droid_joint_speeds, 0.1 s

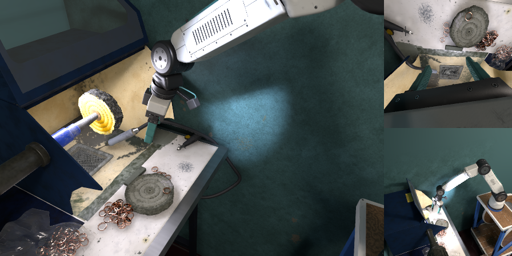R joints 10 28 97 12 41 -38, 902 -123 177, 28 9 -96, -33 95 -1, 84. Camera 514 396 629, 37 -73 -58, -89 -46 0

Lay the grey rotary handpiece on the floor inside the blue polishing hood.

[-0.06, -0.45, 0.63, -0.12, -0.14, 0.25, 0.24]
